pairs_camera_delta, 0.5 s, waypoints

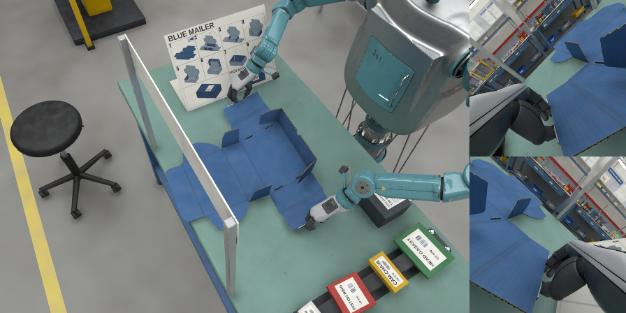R 24 -228 1484, 0 57 82, -91 34 -23, 20, tips 14 29 124, 21 64 126, 4 64 125. L 262 209 1186, 0 56 83, 91 -34 24, 20, tips 14 -29 124, 20 -64 125, 4 -64 125. Base. Camera 1135, 0 -56 -83

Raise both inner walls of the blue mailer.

R: position x=+20 y=-5 z=-74 rotation rx=-11.9 ry=+4.5 rz=-3.2 grip=+1 thumb thumb_x=+1 thumb_y=+0 thumb_z=+0 index index_x=+1 index_y=+0 index_z=-1 middle middle_x=-1 middle_y=+0 middle_z=+0 | L: position x=-16 y=-71 z=-30 rotation rx=+11.8 ry=-4.4 rz=+3.1 grip=+1 thumb thumb_x=+1 thumb_y=+0 thumb_z=+0 index index_x=+2 index_y=-2 index_z=+0 middle middle_x=+0 middle_y=+0 middle_z=+0 | base forward=-1 left=+0 turn_left=+0.0
